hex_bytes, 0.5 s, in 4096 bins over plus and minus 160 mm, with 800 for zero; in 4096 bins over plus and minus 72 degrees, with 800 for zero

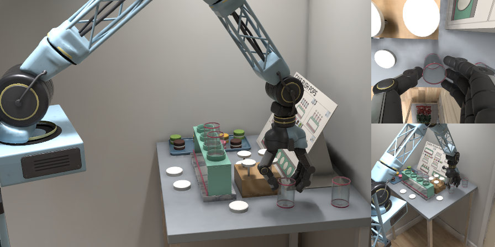R 258 684 1422, 3 100 0, 99 -3 10, 45, tips 0 -33 175, 30 30 177, 0 35 178, -30 31 177. Base. Camera 761, -1 33 94, 100 4 0

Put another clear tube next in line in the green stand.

7FA8065F4800800800CDC80080C8088007EC7F88007C77FB8007E47FE800800800
